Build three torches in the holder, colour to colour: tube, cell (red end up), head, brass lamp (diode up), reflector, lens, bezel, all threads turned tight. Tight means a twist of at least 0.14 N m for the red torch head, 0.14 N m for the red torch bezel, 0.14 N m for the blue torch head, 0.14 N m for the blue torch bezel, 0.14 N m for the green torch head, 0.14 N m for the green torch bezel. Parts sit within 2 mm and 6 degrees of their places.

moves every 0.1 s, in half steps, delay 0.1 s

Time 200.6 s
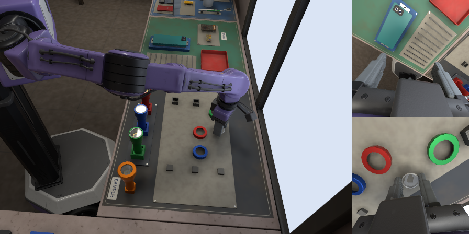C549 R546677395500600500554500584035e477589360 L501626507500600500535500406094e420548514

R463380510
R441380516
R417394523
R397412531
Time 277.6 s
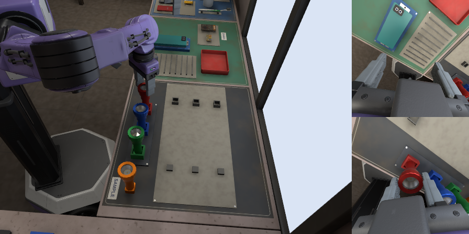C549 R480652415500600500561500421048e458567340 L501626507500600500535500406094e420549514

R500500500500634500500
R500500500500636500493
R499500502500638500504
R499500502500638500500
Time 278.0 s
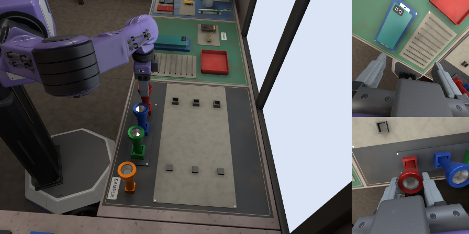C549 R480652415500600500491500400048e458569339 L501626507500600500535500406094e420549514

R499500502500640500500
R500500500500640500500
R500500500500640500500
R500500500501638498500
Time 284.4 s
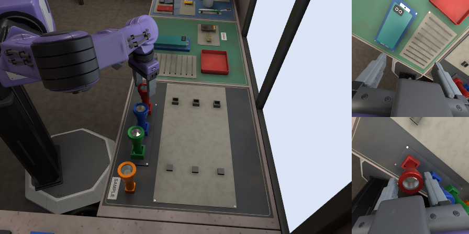C549 R480653415500600500570500428056e458567340 L501626507500600500535500406094e420549514

hold
R500498500500544500488
R500498500500588500500
R500500500500622500500
R500500500500634500493
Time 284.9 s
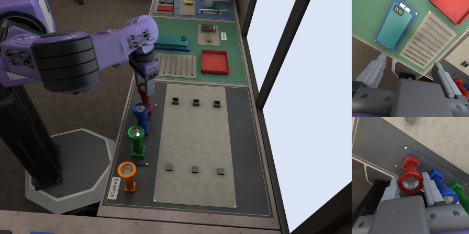C549 R480653415500600500555500416048e458568340 L501626507500600500535500406094e420549514

R500500500500638500500
R500500500500640500504
R500500500500640500500
R499500502500638500500
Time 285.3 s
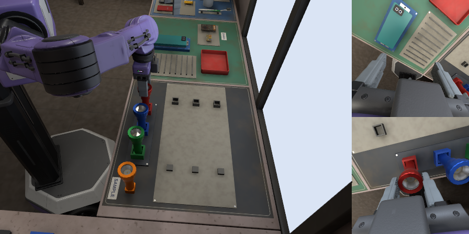C549 R480653415500600500481500402048e459569339 L501625507500600500535500406094e420549514

R499500502500638500500
R499500502500638500500
R500500500500640500500
R500500500501640498500
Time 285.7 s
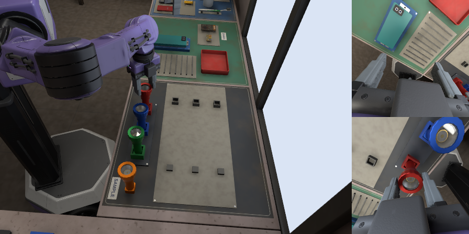C549 R480653415500600500417500444048e459571339 L501625507500600500535500406094e420549514

R500500500501640498500
R500500500501638498500e502520492
R500500500500638500500
R500500500500638500500
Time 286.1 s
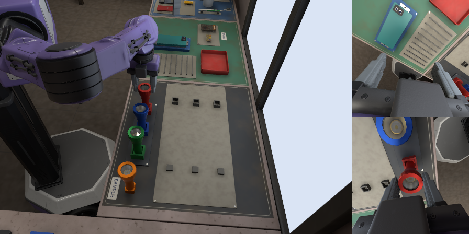C549 R480653415500600500402500520048e459573338 L501625507500600500535500406094e420549514

R500500500500638500500
R499500502501640498500
R499500502501640498500
R500500500500640500500
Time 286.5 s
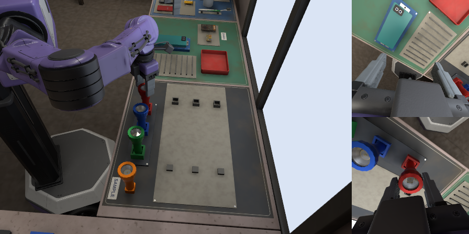C549 R480653415500600500445500583048e460575337 L501626507500600500535500406094e420549514

R500500500500638500500
R500500500500638500500
R500500500500638500500
R500500500500640500500
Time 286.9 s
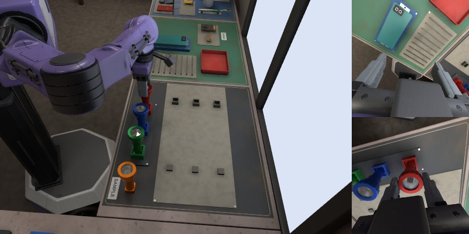C549 R480653415500600500520500598048e460577337 L501626507500600500535500406094e420549514

R500500500500640500500
R500500500501640498500
R500500500501638498500
R500500500501638498500
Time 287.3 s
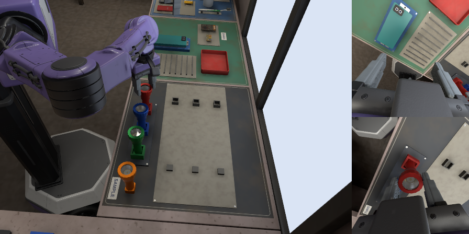C549 R480653415500600500584500554048e460579336 L501626507500600500535500406094e420549514

R500500500500638500500
R502500501500632500500
R502500501500596500500
hold
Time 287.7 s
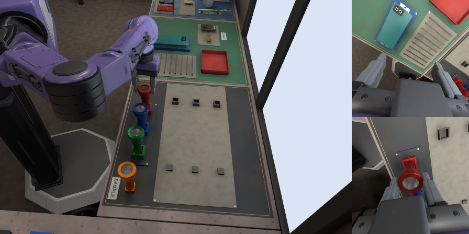C549 R480653415500600500598500480048e460580336 L501626507500600500535500406094e420549514

hold
hold
hold
hold
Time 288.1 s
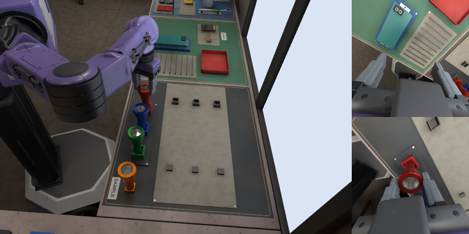C549 R480653415500600500591500458048e460581336 L501625507500600500535500406094e420549514

R500500500501460498510
R500500500501420498508
R500500500500388500500
R499498502500376500500
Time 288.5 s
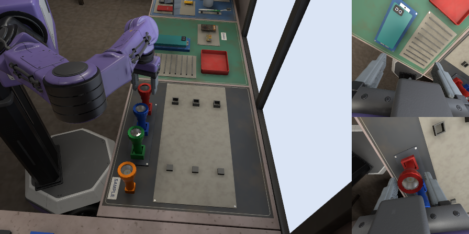C549 R480653415500600500598500482056e460581336 L501626507500600500535500406094e420549514

R499498502500372500500
R500500500500372500500
R498500499500372500500
R498500499500372500500
